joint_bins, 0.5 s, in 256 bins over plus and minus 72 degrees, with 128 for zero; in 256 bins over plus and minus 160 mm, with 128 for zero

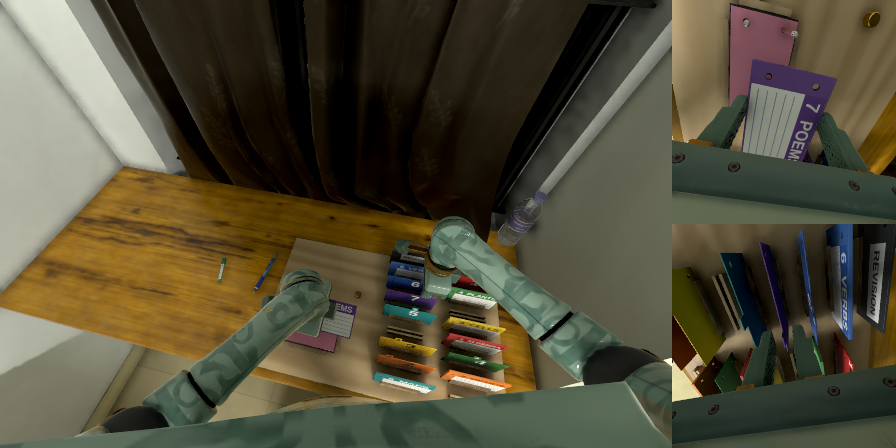R joints 16 28 -34 89 65 -105 -10, 381 -249 874, 0 0 -100, 95 -30 0, 20. L joints 14 4 -50 84 34 -91 -33, 351 9 854, 21 -10 -97, 92 -33 23, 75. Torso joints 512. Base. Camera 96 -7 1541, 60 -5 -80, -9 -100 0

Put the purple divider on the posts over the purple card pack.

128 128 128 128 128 128 128 46 132 122 136 114 143 108 129 168 128 128 128 128
